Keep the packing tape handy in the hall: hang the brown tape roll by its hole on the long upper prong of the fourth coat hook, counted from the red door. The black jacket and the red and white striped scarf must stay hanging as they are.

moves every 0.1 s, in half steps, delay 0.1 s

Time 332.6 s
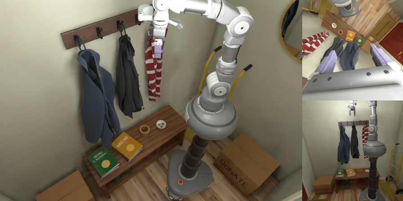C549 R513641455500600500487500401094e595603454

hold
R496516509
R488542521499500502500
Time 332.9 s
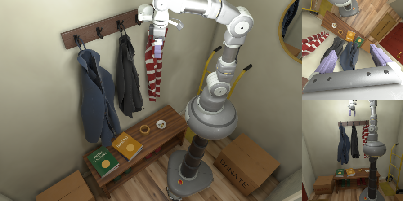C549 R513641455500600500487500401094e595603454

R476572540500502504500
R467594557501504512500
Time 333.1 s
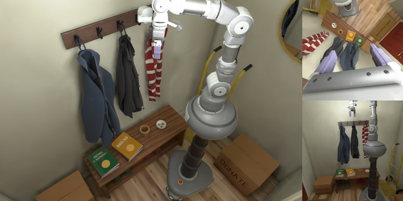C549 R512645457500600500486500401094e595603454

R465608572503506517500
R467614582506508525500
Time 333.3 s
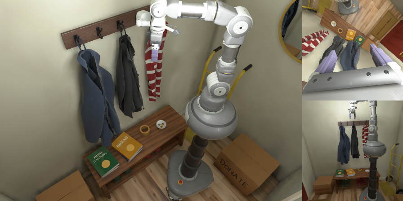C549 R509653462497600500485500401094e594603455

R472614589507510530500
R475614592510512534500
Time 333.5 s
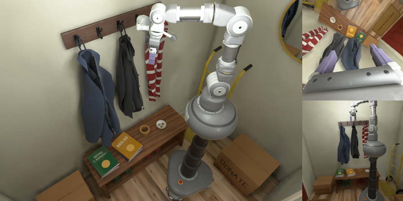C549 R506663468491600501483500401094e595603455

R481614593511514537500
R484616592513514537500
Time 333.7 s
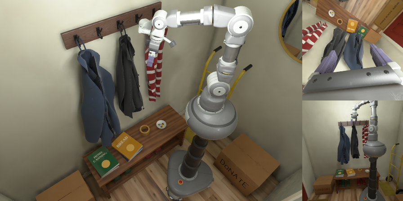C549 R504672476481598504480500402094e596602455

R490616593515516538500
R495616591515518537500
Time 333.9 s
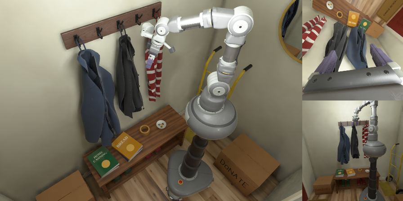C549 R502682483472596508476501403094e597602456

R501618589516520535500
R502620586516520530500
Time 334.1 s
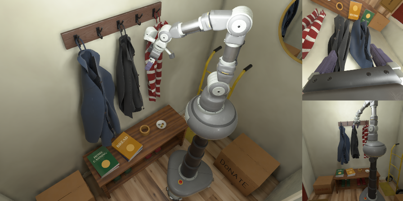C549 R502694493461591515469503405094e595603457

R506610574514518525500
R508592560511514519500
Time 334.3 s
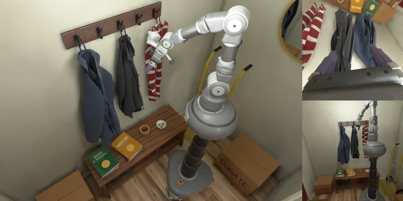C549 R502704499455587521464504407094e590603458

R508576546507512512500
R509566540506510510497
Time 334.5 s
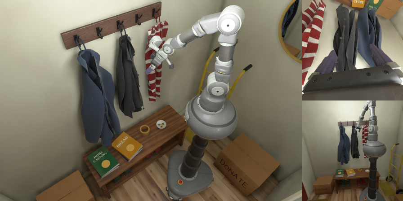C549 R503710503452584524461504408094e586603460

R512576544505512507500
R516594550502514505500e440524582
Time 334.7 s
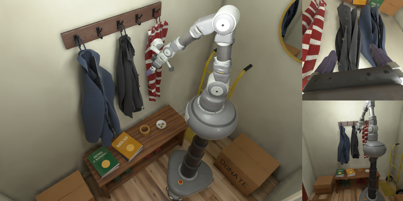C549 R503714506451583527459505409094e583604461

R520612554500516504492e428536605
R522624555498518504500e419550619
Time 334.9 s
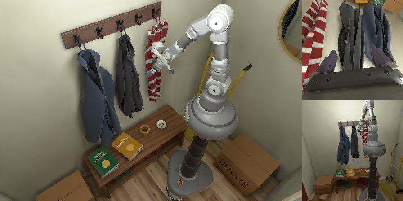C549 R504722510451582529455505411086e578605466

R524632552499518502494e415564623
R524638545499516502500e412580624
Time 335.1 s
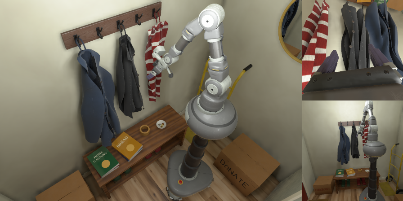C549 R506733515452582531450504413080e572609476

R524640541497516501492e415594623
R524640538497514501500
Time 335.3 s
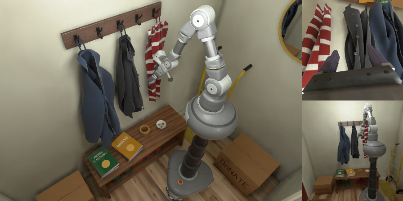C549 R508744518453582533446504416073e565615486

R523642534497512501492
R523644529499512502500
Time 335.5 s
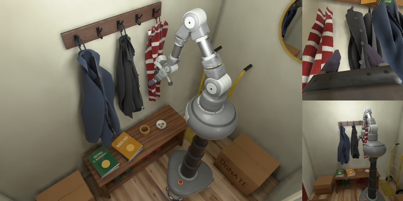C549 R510756522454582534443503418065e558623496

R523646525499510502493
R521646521499508502500
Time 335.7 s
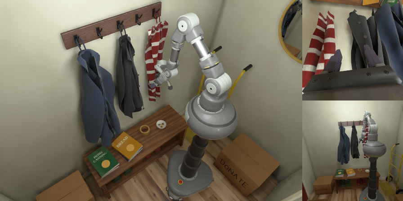C549 R512768524455582535440502420057e552633505

R521646517499506502494
R518646513e470652570
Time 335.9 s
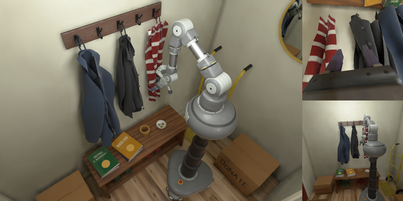C549 R513780526455582536438501421051e547645513

R515646510500502500496
R514646507500500500500
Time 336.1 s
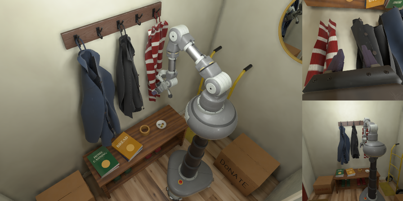C549 R514792527455582537437501422047e544657519

R513646504
R513646502
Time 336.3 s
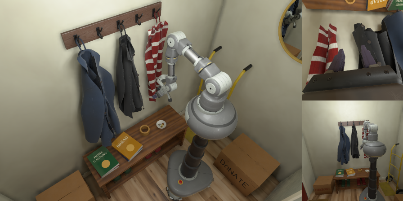C549 R515804528455582536437501422047e543670523

R512646499
R508644497e502648505
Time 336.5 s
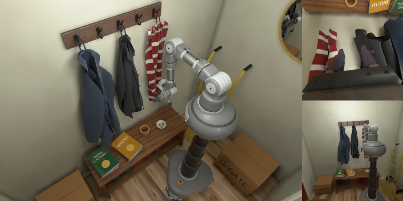C549 R516816528455582536437501422047e541683525

R507636495
R506620496500500500500
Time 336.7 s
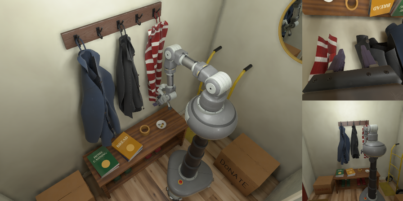C549 R517828528455582536438501422047e541695526

R506592496
R504554497
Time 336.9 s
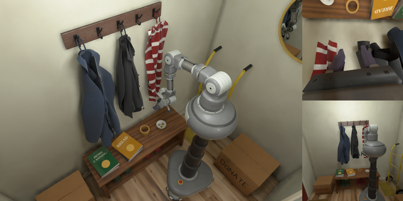C549 R517839527455582536437500422047e542706525

hold
hold
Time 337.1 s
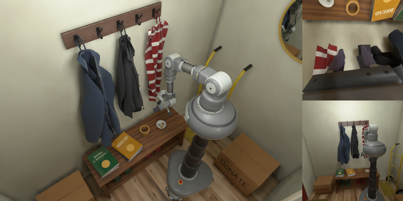C549 R518843527455582536438500422047e542712525

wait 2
R500502500
R500508500e503508504
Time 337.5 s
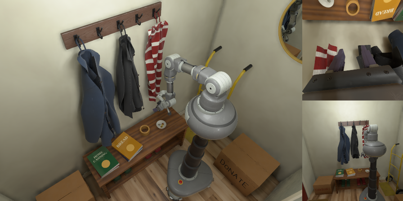C549 R518843527455582536438501422047e542713524

R500518500e503518504
R500528500e503528504
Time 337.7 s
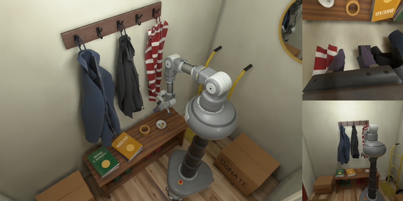C549 R518844527455582536438501422047e542713524

R500536500e500536500
R500546500e500546500
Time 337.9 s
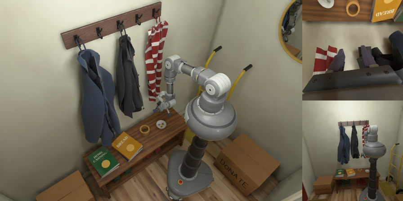C549 R518847527455582536438501422047e543715525

R500554500e500554500
R501562498e501562498
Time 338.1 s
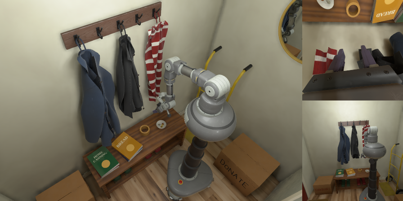C549 R518851527455582536438501422047e543719525

R500564500e501564498
R500562500e501562498
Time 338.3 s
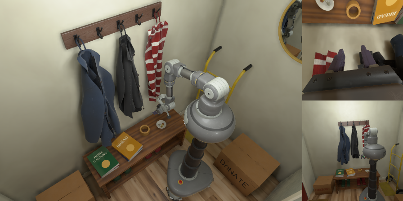C549 R518856527455582536438501422047e543724525

R500558500e500558500
R500556500e500558500
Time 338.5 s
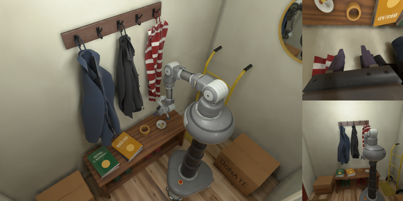C549 R518861527455582536438500422047e543729524

R500556500e500556500
R500554500e500554500
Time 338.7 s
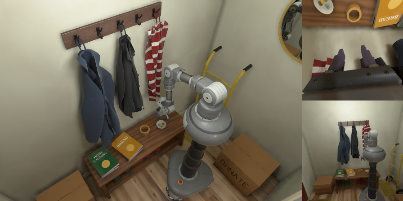C549 R518866527455582536438501422047e543734524

R500554500e500554500
R501556498e500556500
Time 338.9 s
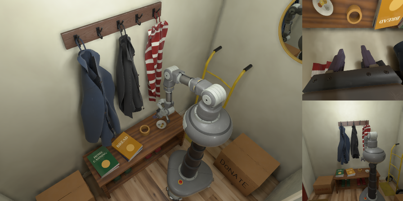C549 R518871527455582536438501422047e543741524

R500554500e500554500
R500552500e500552500
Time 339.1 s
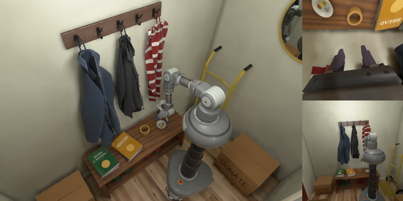C549 R518875527455582536438501422047e543743524

R500550500e500550500
R500550500e500550500
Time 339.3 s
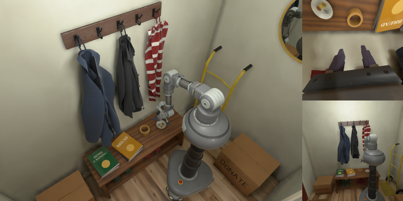C549 R518879527455582536438501422047e543748524

R501550498e500552500
R500550500e500550500
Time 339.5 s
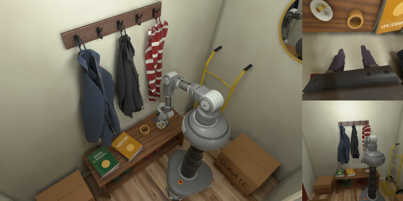C549 R518884527455582536438501422047e543752524

R501548498e500548500
R500548500e500548500
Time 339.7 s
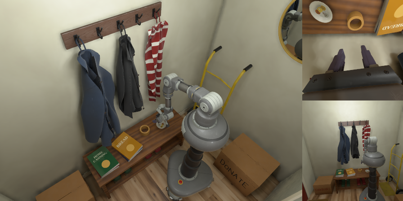C549 R518888527455582536438501422047e543756524

R500548500e500548500
R500546500e499546502
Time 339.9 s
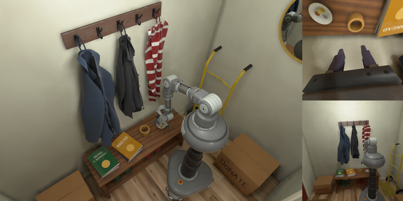C549 R518892527455582536438501422047e543760524

R500552500e500552500
R502550501e500550500
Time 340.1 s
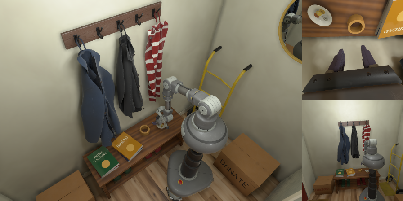C549 R518896527455582536438501422047e543764524

R500550500e500550500
R500550500e500550500
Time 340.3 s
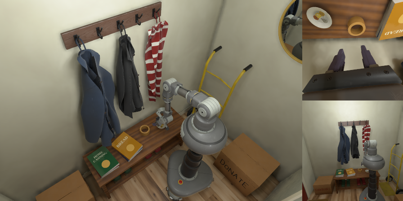C549 R518900527455582536438500422047e543768524

R501548498e500550500
R501548498e500548500
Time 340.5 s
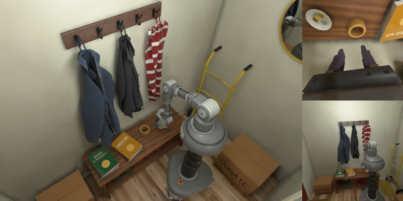C549 R518904527455582536438501422047e543773524

R500546500e500548500
R500548500e500548500
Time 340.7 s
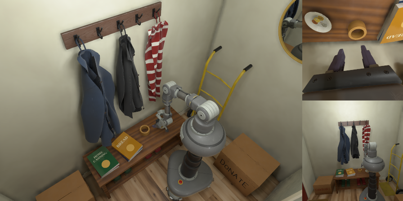C549 R518909527455582536438501422047e543779524

R500548500e500548500
R500546500e500548500
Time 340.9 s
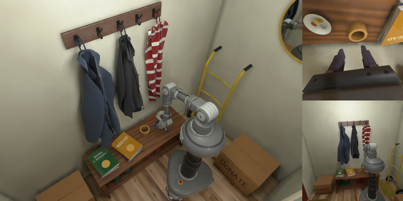C549 R518913527455582536438501422047e543783524

R500546500e500548500
R500546500e500546500
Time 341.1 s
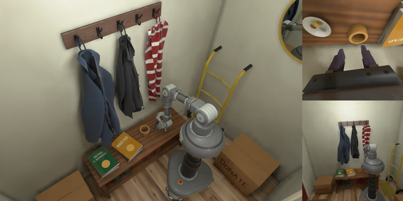C549 R518916527455582536438501422047e543785524

R500544500e500546500
R500544500e500544500
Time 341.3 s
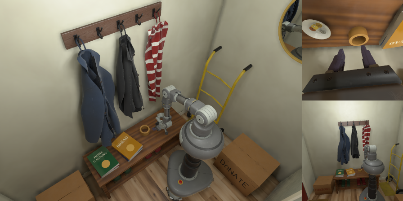C549 R518920527455582536438501422047e543788524

R500544500e500544500
R502542501e499542502
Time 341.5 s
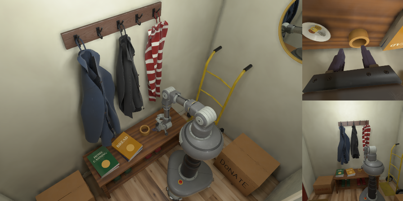C549 R518923527455582536438501422047e543792524

R503534499e498536504
R501524498e500524504
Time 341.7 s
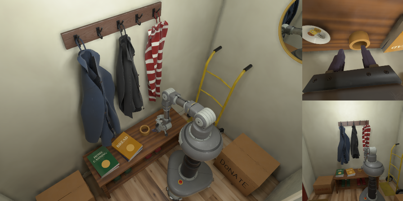C549 R518927527455582536438500422047e543796524

R500514500e499514502
Re500506500
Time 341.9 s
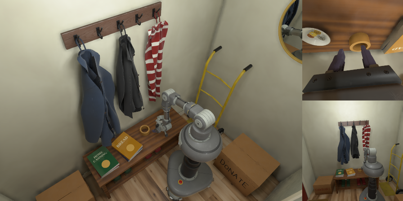C549 R518929527455582536438501422047e543798525

hold
hold
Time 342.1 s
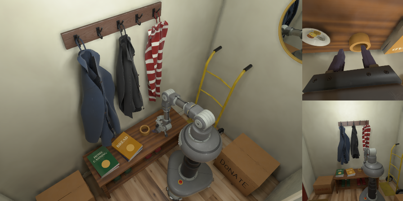C549 R518929527455582536438501422047e543799525

R497502501
R488514512
R474526525
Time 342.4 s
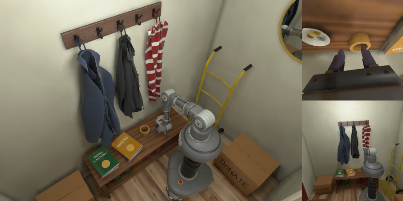C549 R517930528455582536438501422047e543799525

R457532541499500502500
R446532556
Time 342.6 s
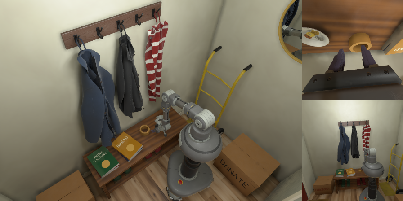C549 R515932530455582536438500422047e543800524

R440528564
R439532566
